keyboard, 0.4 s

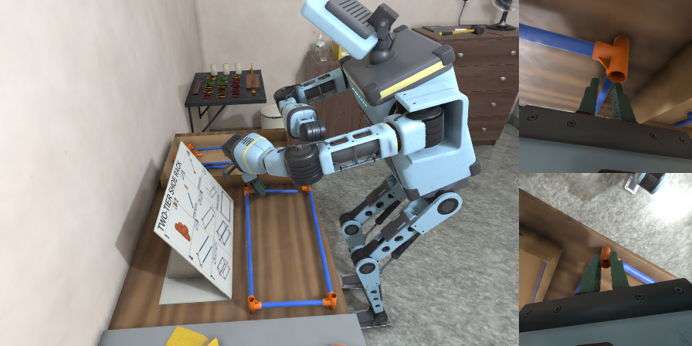R 162 717 1013, 1 100 2, 72 1 -70, 15. L -15 743 1006, 42 91 3, -7 0 100, 22. Base. Camera 770, -2 55 83, 100 3 0

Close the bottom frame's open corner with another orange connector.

R> x15 L> d1 f1 x22
